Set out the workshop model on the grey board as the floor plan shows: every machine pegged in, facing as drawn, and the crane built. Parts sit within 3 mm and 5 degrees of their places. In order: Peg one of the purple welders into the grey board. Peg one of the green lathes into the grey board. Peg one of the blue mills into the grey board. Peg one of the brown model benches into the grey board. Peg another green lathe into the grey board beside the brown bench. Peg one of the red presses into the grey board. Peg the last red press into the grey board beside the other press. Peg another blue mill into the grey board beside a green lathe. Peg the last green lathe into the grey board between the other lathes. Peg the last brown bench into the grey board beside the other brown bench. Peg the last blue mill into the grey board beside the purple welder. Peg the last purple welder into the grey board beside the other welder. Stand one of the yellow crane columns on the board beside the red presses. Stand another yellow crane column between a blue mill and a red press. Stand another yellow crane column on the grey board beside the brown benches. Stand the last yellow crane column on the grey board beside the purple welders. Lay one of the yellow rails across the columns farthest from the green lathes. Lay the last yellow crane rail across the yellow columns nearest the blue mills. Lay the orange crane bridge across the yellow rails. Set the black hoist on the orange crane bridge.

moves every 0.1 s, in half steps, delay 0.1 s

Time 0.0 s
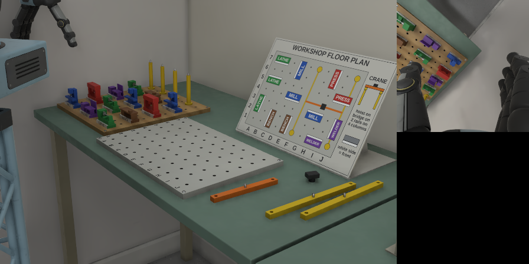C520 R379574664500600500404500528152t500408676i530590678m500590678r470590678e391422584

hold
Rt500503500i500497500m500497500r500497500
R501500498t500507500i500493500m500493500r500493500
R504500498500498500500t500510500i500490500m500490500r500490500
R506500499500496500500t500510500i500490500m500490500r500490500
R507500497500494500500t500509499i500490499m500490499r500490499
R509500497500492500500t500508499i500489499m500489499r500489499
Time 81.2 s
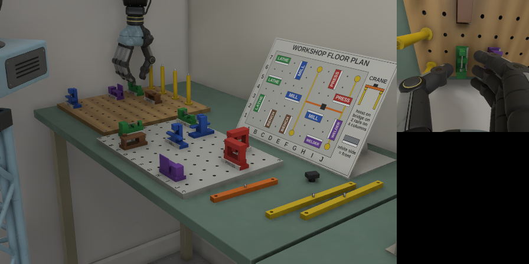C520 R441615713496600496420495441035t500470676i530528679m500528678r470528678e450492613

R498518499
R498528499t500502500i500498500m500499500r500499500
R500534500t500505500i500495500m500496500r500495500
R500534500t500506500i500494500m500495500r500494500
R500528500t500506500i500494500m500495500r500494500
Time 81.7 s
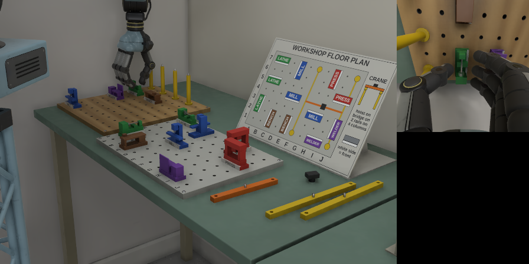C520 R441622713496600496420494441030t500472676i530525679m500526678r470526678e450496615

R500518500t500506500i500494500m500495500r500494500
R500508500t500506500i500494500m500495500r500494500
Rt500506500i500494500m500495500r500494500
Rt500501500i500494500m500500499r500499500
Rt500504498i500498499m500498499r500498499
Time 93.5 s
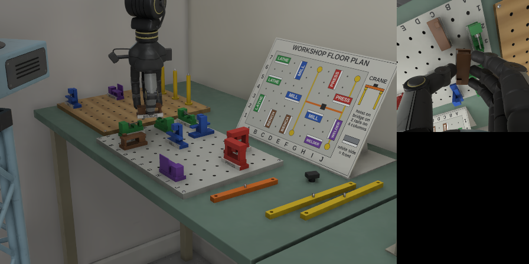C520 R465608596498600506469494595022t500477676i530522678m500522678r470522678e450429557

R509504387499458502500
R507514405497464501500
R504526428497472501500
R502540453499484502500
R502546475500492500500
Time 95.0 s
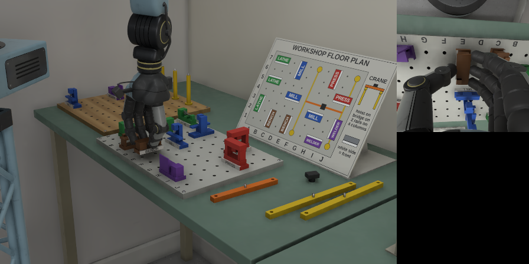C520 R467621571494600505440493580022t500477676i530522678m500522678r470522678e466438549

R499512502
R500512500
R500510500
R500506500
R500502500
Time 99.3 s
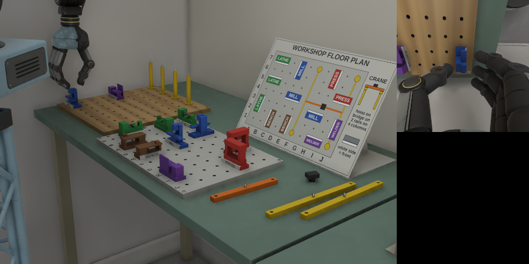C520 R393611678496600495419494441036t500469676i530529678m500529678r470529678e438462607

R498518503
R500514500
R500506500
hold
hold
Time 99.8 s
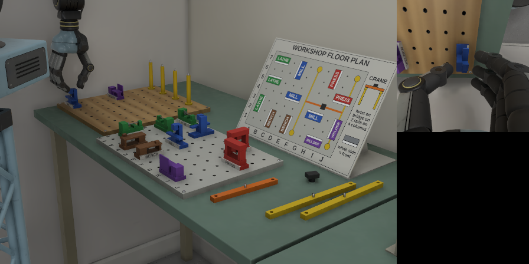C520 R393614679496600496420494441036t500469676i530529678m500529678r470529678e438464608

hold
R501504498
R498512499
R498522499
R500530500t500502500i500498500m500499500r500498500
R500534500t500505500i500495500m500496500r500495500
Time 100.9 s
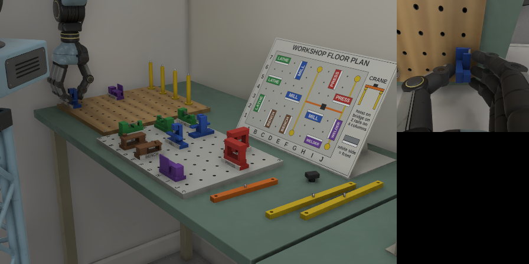C520 R392624678496600496420494441026t500475676i530523678m500524678r470523678e437470612

Ri500499500m500496501r500501500
Rt500504499i500498499m500499500r500498499
Rt500508497i500497498m500499499r500497498
R501498498t500512496i500495498m500497498r500494498
R500496500t500512496i500494498m500496498
R500490500
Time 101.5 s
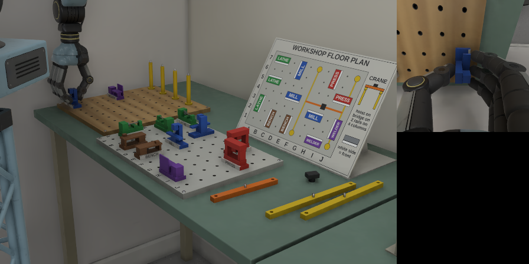C520 R392624678496600496420495441023t500476676i530522678m500522678r470522678e437470612

R500480500
R500460500
R501440498e512468474
R508432491500506500500e513458465
R518436480499514502500
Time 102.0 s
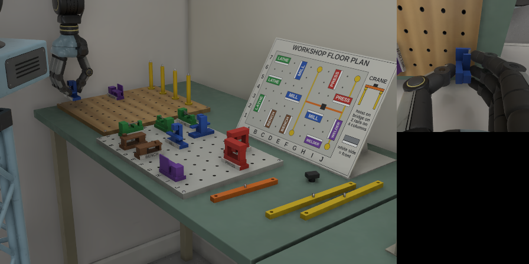C520 R393613678496600497419495441023t500476676i530522678m500522678r470522678e438462607

R530452465499526502500
R547472447500540500500
R561488428498554499500
R573494414497564501500
R578498405499570502500
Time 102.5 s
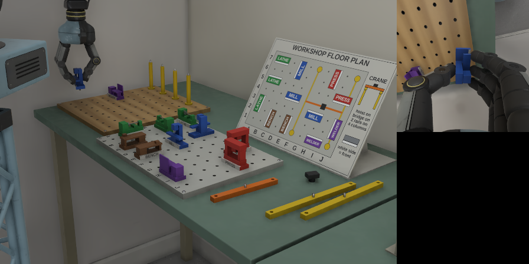C520 R405604664495600498403495474023t500476676i530522678m500522678r470522678e441447593

R583500401500574500500
R583500401498574499500
R581498405497572501500
R582498403499572502500
R583500401500572500500
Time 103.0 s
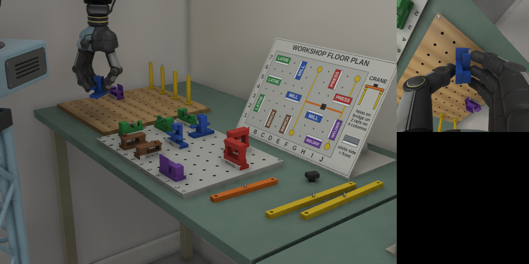C520 R427604638494600502410494543023t500476676i530522678m500522678r470522678e441434577

R580500402498572499500
R579500404498572499500
R579500404498572499500
R582500403498572499500
R582500403498572499500
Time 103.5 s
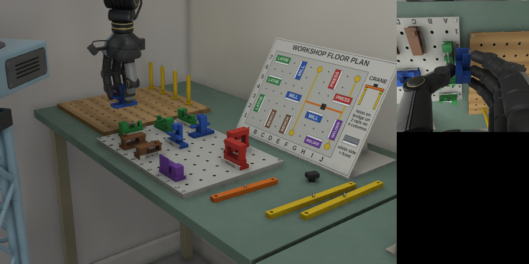C520 R450604611497600505459494591023t500476676i530522678m500522678r470522678e443427564

R580500402498572499500
R580498402498572499500
R580498402500574500500
R581500405500574500500
R579502404497572501500
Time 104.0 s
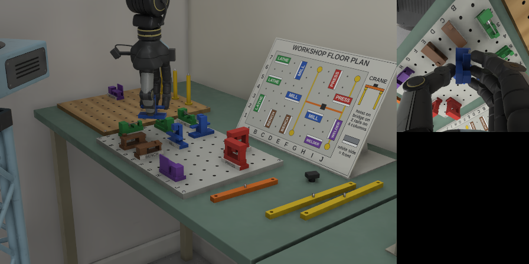C520 R473604584501600506528494596023t500476676i530522678m500522678r470522678e450425550

R573506409498568499500
R568512418498562499500
R555526433498550499500
R542542451498536499500
R526552471500522500500
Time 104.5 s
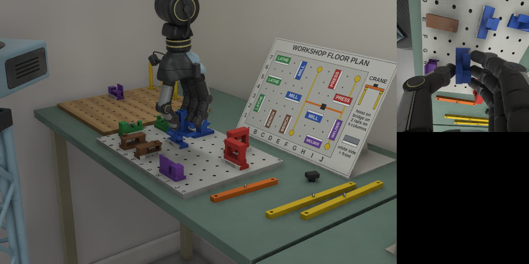C520 R491609563503600504576495565023t500476676i530522678m500522678r470522678e460430543

R511552486500510500500
R503540495
R499524502499500497500
hold
hold
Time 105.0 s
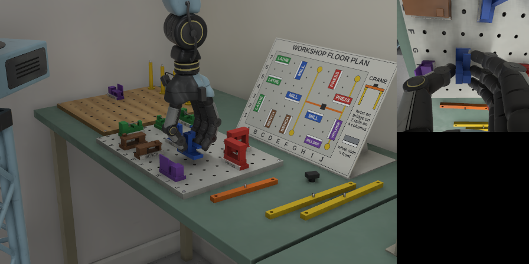C520 R493619560504600503580495559023t500476676i530522678m500522678r470522678e467437545

hold
hold
R501506498
R501510498502502501500
R501512498
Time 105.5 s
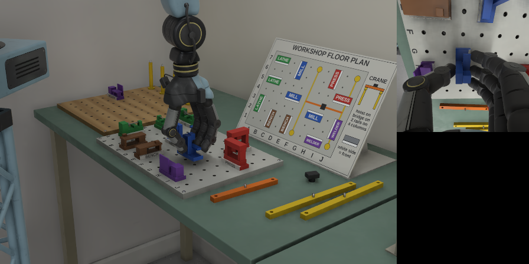C520 R493620560503600504581495559023t500476676i530522678m500522678r470522678e468438544

R500512500
R499514502
R499512502
R500508500t500510497m500495499
R500506500
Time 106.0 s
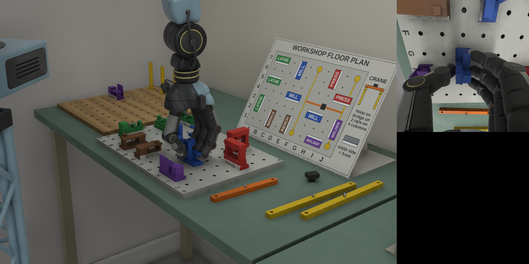C520 R494624560503600504581495559023t500476676i530522678m500522678r470522678e471441545

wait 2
R500500500t500508498i500496499m500496499r500496499
R500498500t500503500i500499500m500499500r500499500
Rt500499500i500501500m500501500r500501500
hold
Ri500501500m500501500r500501500
Rt500499500i500501500m500501500r500501500
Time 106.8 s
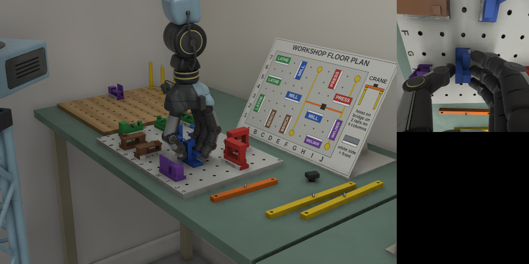C520 R494624560503600504581495559026t500474676i530523678m500523678r470523678e471441545

Rt500497500i500503500m500503500r500503500
Rt500493500i500506500m500506500r500506500
Rt500494499m500505500r500505500
Rt500497500
R498498499
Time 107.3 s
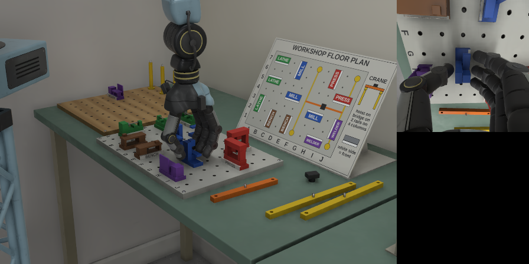C520 R494624560503600504581495559036t500469676i530528678m500528678r470528678e471441545

R498490499
R500478500
R502458501
R498442503500498500500
R493440515500492500500
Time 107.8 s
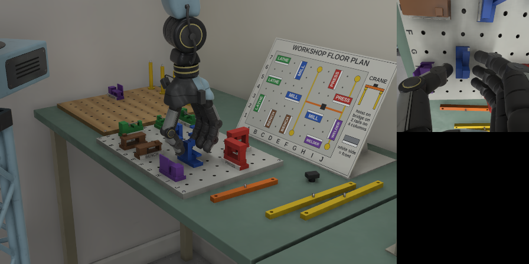C520 R494617560504600504581495559037t500469676i530529678m500529678r470529678e464434542

R487448527500482500500
R477466550500468500500
R467484569500456500500
R457496591500444500500
R452498607499434502500
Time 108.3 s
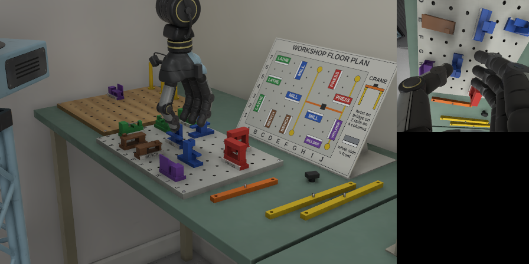C520 R487607573503600505561494579037t500469676i530529678m500529678r470529678e456428547

R447500614499428502500
R447500614500428500500
R447500614501428498500
R446498615501428498500
R445500614502428501500r500499500
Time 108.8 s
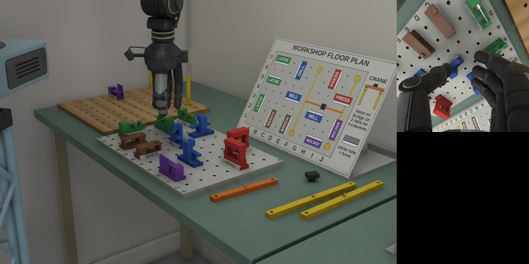C520 R473607604499600505496495600037t500469676i530529678m500529678r470529678e451431562

R447500614502428501500
R449498615500428500500
R446500615500428500500
R445500614502430501500
R446500613502430501500
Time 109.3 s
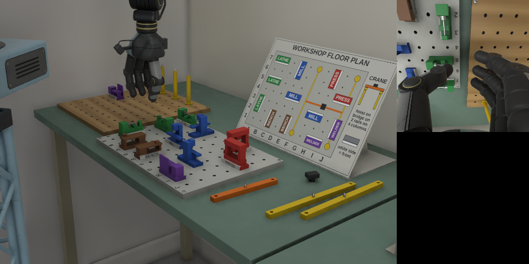C520 R458607635496600502433495574037t500469676i530529678m500529678r470528678e452440574

R447500614502428501500
R445500617502428501500
R446500615503428499500e514560552
R446500613503428499500
R445500614502428501500
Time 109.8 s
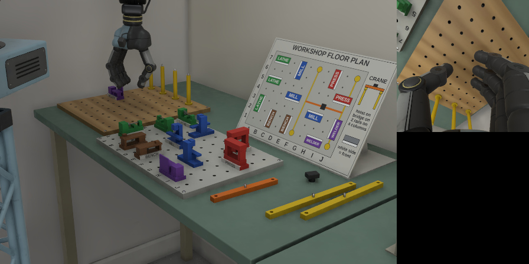C520 R442607667494600499401495514037t500469676i530529678m500529678r470528678e456456588

R445502614502430501500
R449502608503434499500
R453502598503440499500
R461504578503450499500
R472510558501464498500
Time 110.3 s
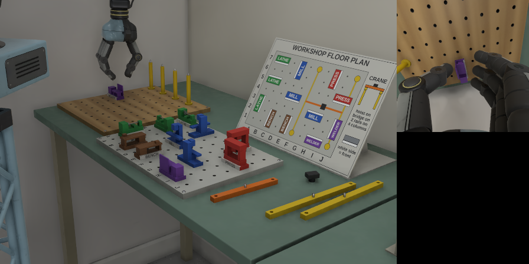C520 R428607695495600496412493453037t500469676i530529678m500529678r470528678e452474605

R483522534501478498500
R492532516503490499500
R498530506
R500522500
R499510497500500500500
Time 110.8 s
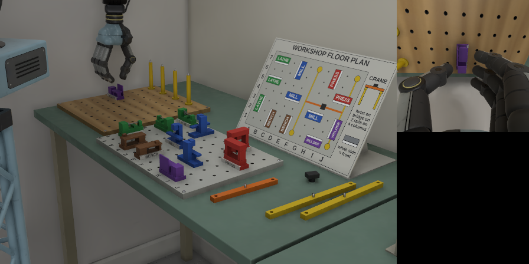C520 R425614702496600496420494441037t500469676i530529678m500529678r470528678e450482610

R500502500
hold
hold
R500504500
R500510500
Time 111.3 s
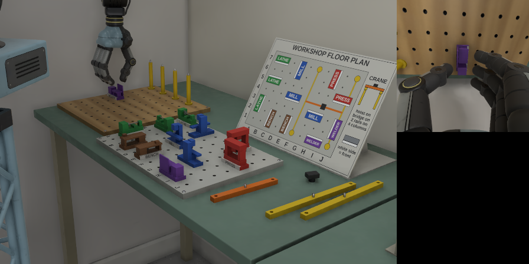C520 R425615702496600496420494441037t500469676i530529678m500529678r470528678e450482610

R500520500
R500530500t500503500i500498500m500498500r500498500
R500534500t500506500i500494500m500494500r500495500
R500532500t500506500r500495500
R500524500t500506500i500494500m500494500r500495500
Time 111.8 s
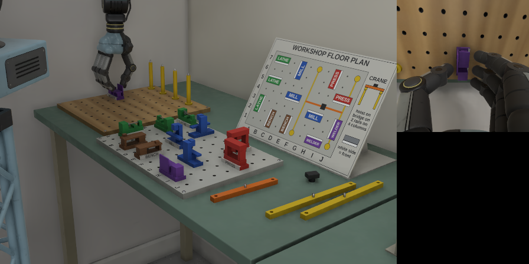C520 R425622702496600496420494441031t500472676i530526678m500526678r470526678e450487612

R500514500t500506500i500494500m500494500r500495500e506512499
R500506500t500506500i500494500m500494500r500495500
Rt500501500i500499500m500499500r500494500
Rt500504498i500498499m500498499r500498499
Rt500508497i500496498m500496498r500497498
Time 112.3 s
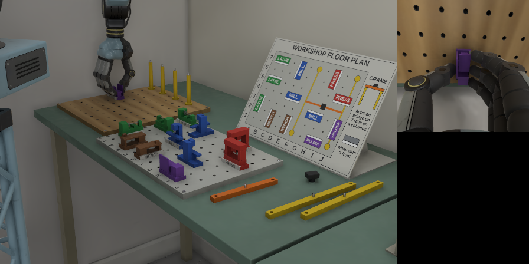C520 R425624702496600496420494440023t500476677i530522679m500522679r470521679e451489612

Rt500512496i500494498m500494498r500496498
R500498500i500494498m500494498
R500494500t500511496
R500488500r500495498
R501480498
R502460497
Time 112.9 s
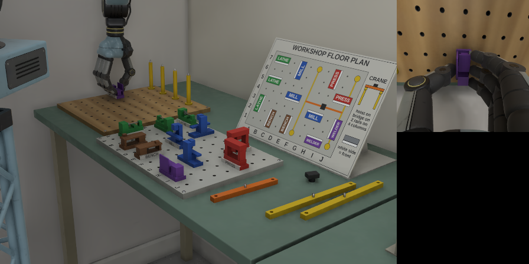C520 R425622702496600496420494441021t500477676i530522678m500522678r470521678e451487611

R503440492500502500500
R509422479500506500500
R519420460500510500500
R533432435500516500500
R540450416499522502500
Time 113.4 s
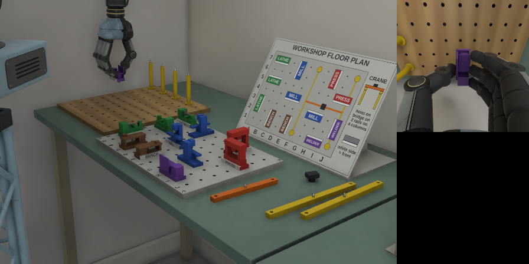C520 R429603694496600497415495447021t500477676i530522678m500522678r470521678e453469601

R548472400499528502500e535436425
R554488387497530501500
R555498383497532501500
R555500383499532502500
R555500383499532502500
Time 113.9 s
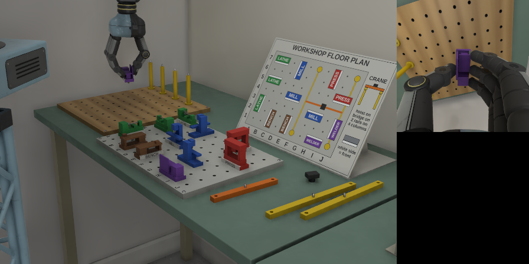C520 R443600664495600499404495473021t500477676i530522678m500522678r470521678e460452580

R556498384497530501500
R554498385497530501500
R554500385497532501500
R555500386499532502500
R555500386499530502500
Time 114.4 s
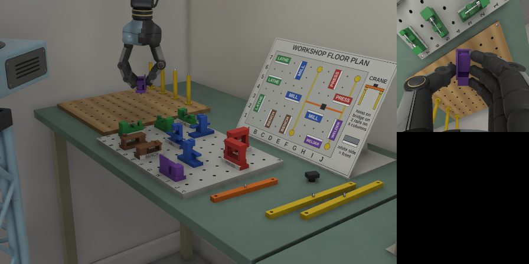C520 R459599632494600500400494503021t500477676i530522678m500522678r470521678e462439560

R554500385500530500500e507472426
R554500385498532499500
R554500385497532501500
R554500385497530501500
R555500386500530500500
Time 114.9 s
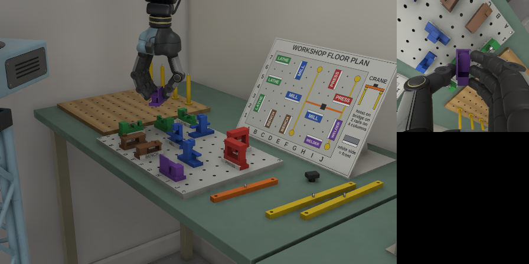C520 R474599600494600501405494532021t500477676i530522678m500522678r470521678e463432540

R554500385500530500500
R554500385497532501500
R553500386497532501500
R554500385498530499500
R554502385500530500500
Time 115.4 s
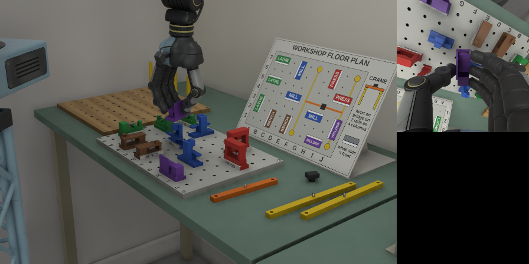C520 R489600569495600503419494559021t500477676i530522678m500522678r470521678e463428520

R553514386500532500500
R552530391498530499500
R547548406498526499500
R537562421500522500500
R525564443498514499500
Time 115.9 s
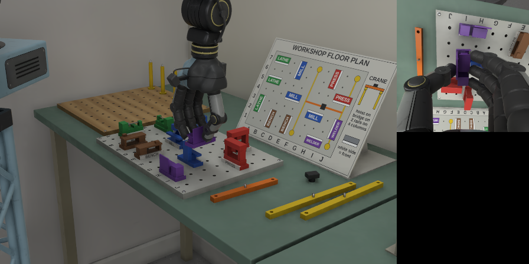C520 R502610542495600504437493578021t500477676i530522678m500522678r470521678e470435505

R516558465498508499500
R507540486498504499500
R501524496
R499510502
hold
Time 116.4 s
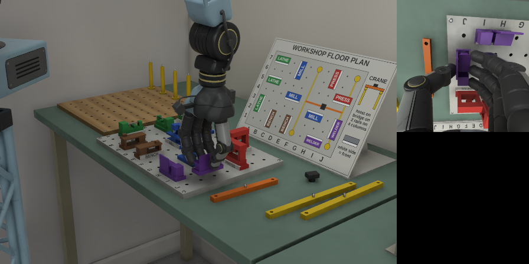C520 R504620537495600504440494580021t500477676i530522678m500522678r470521678e477442506

hold
hold
R500504500
R502510501500502500500
R502514501
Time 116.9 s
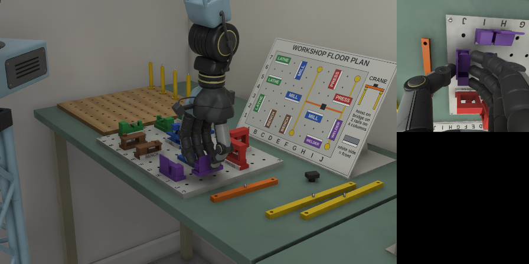C520 R504621537496600504441494580021t500477676i530522678m500522678r470521678e478443507

R500512500
R500512500
R500512500
R500510500
R500506500
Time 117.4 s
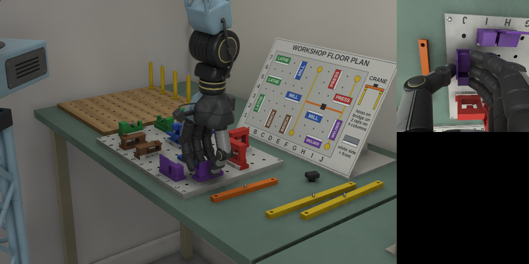C520 R504624537495600504441494581021t500477676i530522678m500522678r470521678e480445508

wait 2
Rt500505498i500497499m500497499r500498499
R500498500t500501500i500499500m500499500r500499500
Rt500499500i500501500m500501500r500501500
Ri500501500
Rt500499500i500501500m500501500r500501500
Ri500502500m500502500r500501500
Rt500495500i500505500m500505500r500505500
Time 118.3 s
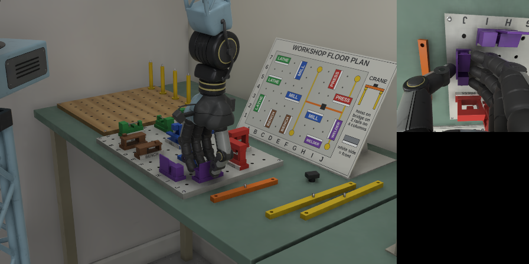C520 R505624537496600504441494581025t500475676i530523679m500524679r470523678e480445508

Rt500492499i500506500m500506500r500506500
Rt500494500m500504500
hold
R500494500t500499500
R500486500
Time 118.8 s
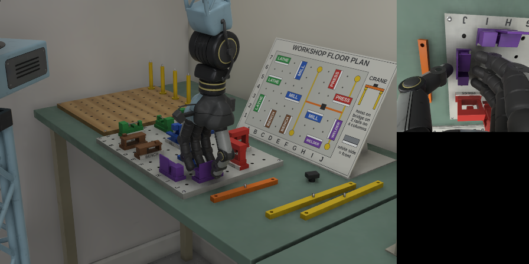C520 R505624537496600504441494581037t500469676i530529679m500529679r470529678e480445508

R500470500t500504500i500495500m500495500r500496500
R499448502t500506500i500494500m500494500r500495500
R498428503i500494500r500495500
R498416506t500503499i500498499m500498499r500499500
R497418519t500505499i500497499m500496499r500497500
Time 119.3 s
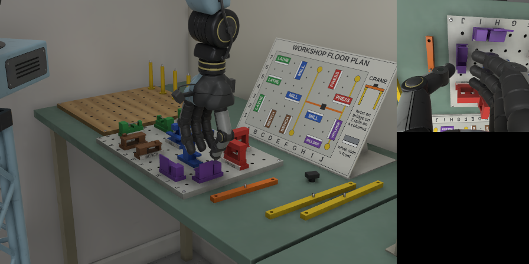C520 R504608538496600504441495581026t500474676i530523679m500523679r470524678e469434503

R493432541t500502500i500499500m500499500r500498500
R491452566t500501500
R488472592m500501500
R483488611
R481498621e508508568
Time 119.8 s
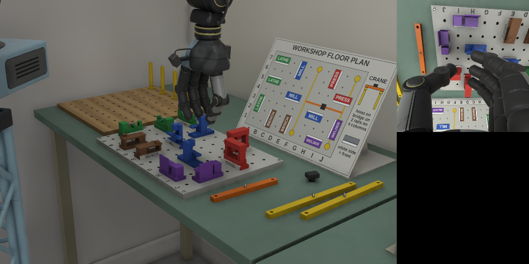C520 R501596558496600504441495581023t500476676i530523678m500522678r470522678e462427512

R480500626
R479500627
R479500627
R479500627
R480500626
